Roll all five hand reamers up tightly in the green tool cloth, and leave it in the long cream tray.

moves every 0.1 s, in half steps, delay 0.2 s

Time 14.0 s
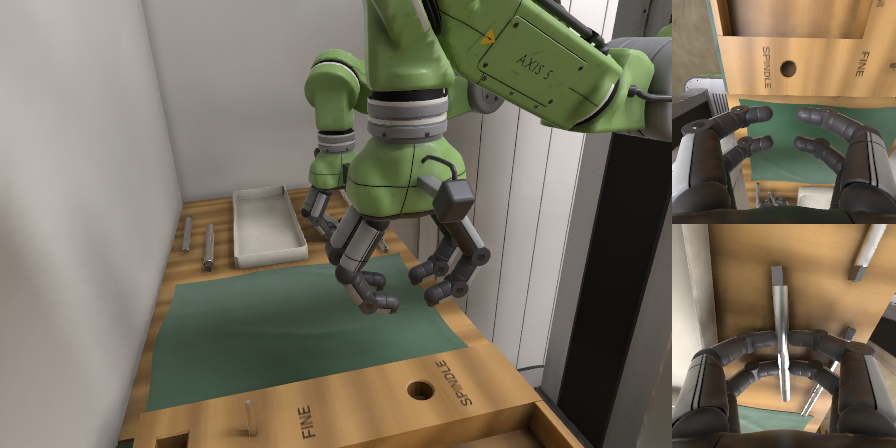C523 R502578418500600500592500540008t518487630i518511630m482511630r482488630e568524458 L516554330500600500402500479022t518519631i518481630m482481630r482519630e582515361

R499440491
R494448462500504500500
R486466429500506500500
R482486409500508500500
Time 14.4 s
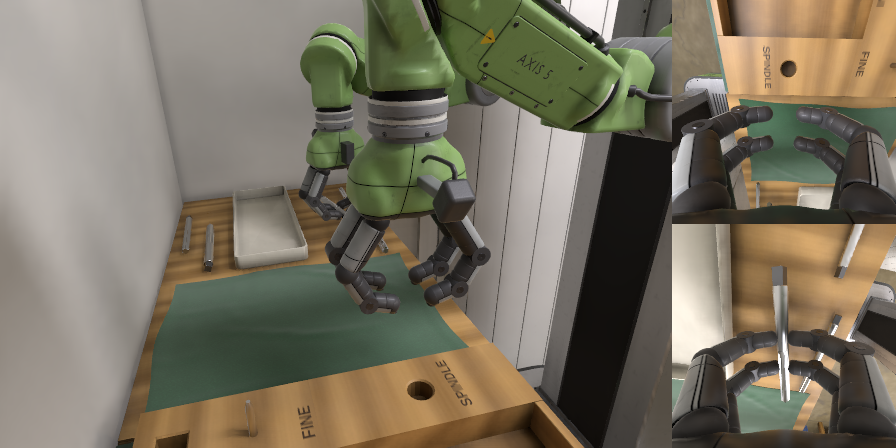C523 R502568417500600500592500540008t518487630i518511630m482511630r482488630e567520457 L516554330500600500402500479022t518519631i518481630m482481630r482519630e582515361

R481496400500510500500
R482500397500512500500
R481500400498512501500
R481500400497510502500
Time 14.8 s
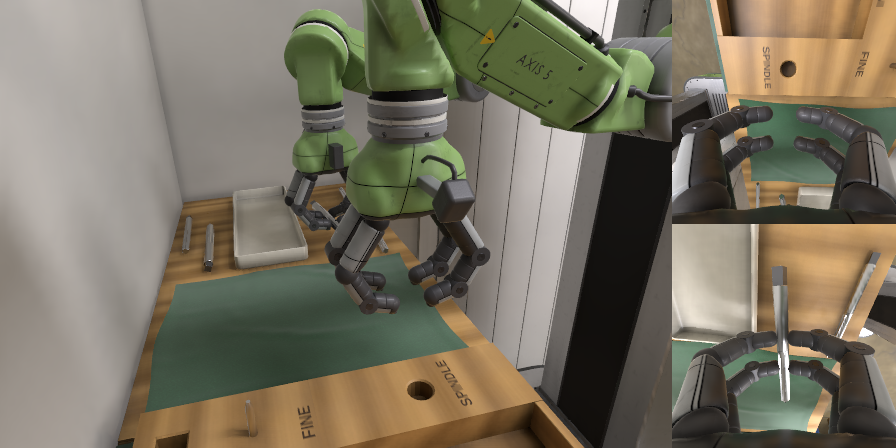C523 R498566397501600501594499534008t518487630i518511630m482511630r482488630e558516446 L516554330500600500402500479022t518519631i518481630m482481630r482519630e582515361

R481500400497510502500
R483500399497510502500
R482502402497510502500
R485508419497510502500
